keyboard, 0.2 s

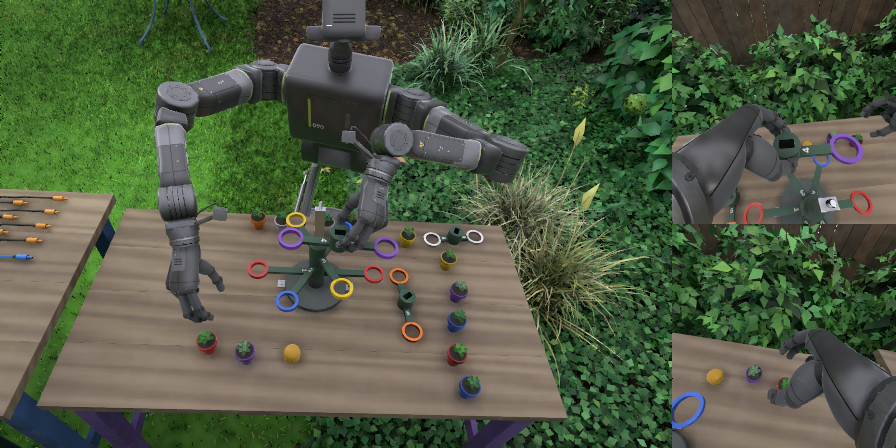R -208 804 483, 41 91 -9, -23 0 -97, 58, tips 15 10 124, 24 83 125, 6 84 125, -10 40 66, -21 39 59. L 60 683 584, -52 84 -12, -21 1 98, 36, tips 15 -21 124, 24 -72 125, 6 -73 125, -10 -43 56, -22 -42 51. Base. Camera 998, 5 74 67, 100 -7 0

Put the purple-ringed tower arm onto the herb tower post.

L> a15 r32 w28 q1 x14
